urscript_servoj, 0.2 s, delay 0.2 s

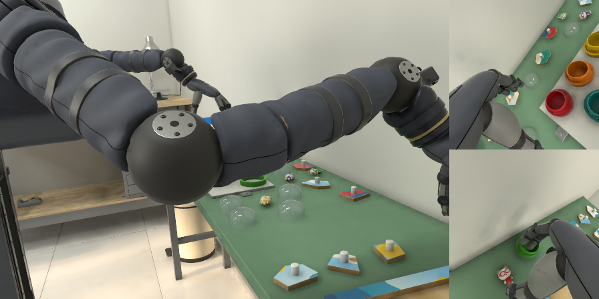R joints 43 50 -34 80 28 -76 79, 644 -475 74, 23 14 -96, 51 -86 -1, 64, tips 15 7 125, 24 86 125, 6 86 125, -10 40 66, -22 39 60. L joints 67 82 -72 122 74 -52 19, 470 310 136, 0 0 -100, -91 42 0, 96, tips 15 12 123, 21 -106 124, 4 -106 125, -13 -107 122, -28 -104 102. Torso joints 665. Base. Camera 179 -829 301, 27 94 -22, 95 -30 -8
servoj([0.7498, 0.8764, -0.5885, 1.4027, 0.4846, -1.3270, 1.3780]) # right
rq_move(84) # right
set_thumb([0.015, 0.007, 0.125]) # right
set_index([0.024, 0.086, 0.125]) # right
set_middle([0.006, 0.086, 0.125]) # right
set_ring([-0.010, 0.040, 0.066]) # right
set_little([-0.022, 0.039, 0.060]) # right
servoj([1.1701, 1.4396, -1.2599, 2.1356, 1.2867, -0.9000, 0.3277]) # left
rq_move(0) # left
set_thumb([0.015, 0.012, 0.123]) # left
set_index([0.021, -0.106, 0.124]) # left
set_middle([0.004, -0.106, 0.125]) # left
set_ring([-0.013, -0.107, 0.122]) # left
set_little([-0.028, -0.104, 0.102]) # left
set_torso([0.665])
set_base([0.000, 0.000, 0.0000])

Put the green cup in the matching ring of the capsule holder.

servoj([0.8458, 0.8303, -0.5780, 1.1431, 0.4474, -1.2427, 1.3507]) # right
set_middle([0.006, 0.087, 0.125]) # right
set_little([-0.021, 0.039, 0.059]) # right
servoj([1.1694, 1.4402, -1.2605, 2.1358, 1.2862, -0.8989, 0.3276]) # left
set_base([0.000, 0.000, 0.0006])
